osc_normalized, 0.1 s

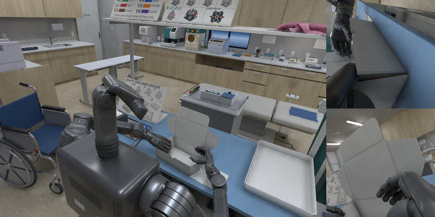R 514 -79 97, 18 94 -28, 89 -4 45, 44, tips 15 17 124, 21 76 126, 4 76 126, -12 77 122, -26 80 109. L 522 127 32, 70 -5 -72, 7 100 0, 35, tips 15 -23 125, 21 -74 126, 4 -71 125, -13 -72 121, -27 -74 109. Base. Camera -287 -373 788, 75 48 -45, 56 -83 4

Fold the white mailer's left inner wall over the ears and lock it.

[0.000, 0.000, 0.000, 0.000, 0.000, 0.000, 0.08, 0.000, 0.000, 0.000, 0.000, 0.000, 0.000, 0.000, 0.000, 0.000, 0.000, 0.000, 0.000, 0.000, 0.000, 0.000, -0.002, 0.001, -0.003, 0.000, 0.000, 0.000, 0.28, 0.000, 0.000, 0.000, 0.000, -0.004, -0.006, 0.000, 0.000, 0.000, 0.000, 0.000, 0.000, 0.000, 0.000, 0.000, 0.000, 0.000, 0.000]
